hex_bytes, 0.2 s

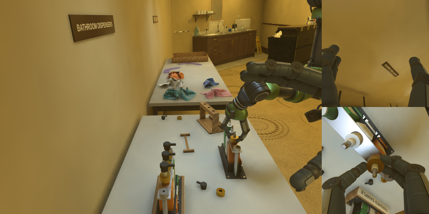R 281 489 831, 0 100 0, 76 0 -65, 23, tips 0 -22 144, 12 17 145, -12 18 146. L 139 132 258, -98 8 -19, 19 73 -66, 126, tips 0 75 145, 12 -74 147, -12 -74 147. Base. Camera 653, -2 37 93, 100 7 0

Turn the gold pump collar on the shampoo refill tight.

7FD8098017F980A8E0F0580081A7F48007F07F38007E87F4800800800800800800000800800800800800800800800800800800800
